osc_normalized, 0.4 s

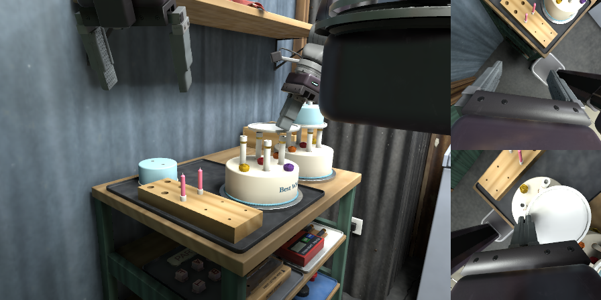R 372 -167 202, 24 33 -91, 84 -53 3, 3. L 343 235 312, 23 -35 -91, -83 -55 0, 94. Base. Camera -9 472 323, 64 -73 -25, -75 -67 2

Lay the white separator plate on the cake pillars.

[0.040, 0.215, -0.036, -0.048, -0.014, -0.022, 0.99, -0.001, 0.005, -0.001, 0.000, 0.000, 0.000, -1.00, 0.000, 0.000, 0.000]
